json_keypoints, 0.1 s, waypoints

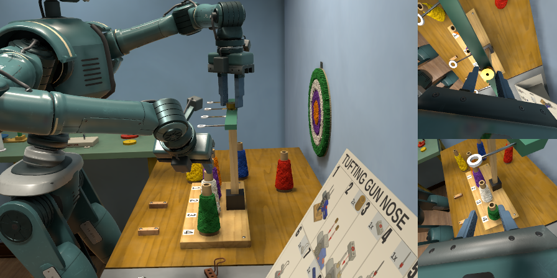R 385 -225 193, 15 73 -67, 98 -20 0, 48. L 467 -42 301, -1 1 -100, 75 -66 -1, 38. Base. Camera 469 -1127 494, -6 97 -26, 100 5 -5
{"right": {"points": [367.4, -312.3, 273.2, 351.5, -218.1, 193.0, 418.5, -231.7, 192.8]}, "left": {"points": [468.3, -42.3, 420.5, 489.0, -60.6, 300.2, 445.6, -22.6, 300.8]}, "base": [0.0, 0.0, 0.000]}

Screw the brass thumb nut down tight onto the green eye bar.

{"right": {"points": [368.1, -311.7, 274.4, 350.5, -218.0, 194.0, 417.7, -230.7, 193.5]}, "left": {"points": [468.9, -42.2, 420.8, 486.0, -51.8, 300.6, 449.5, -31.7, 301.0]}, "base": [-0.4, 0.0, 0.000]}
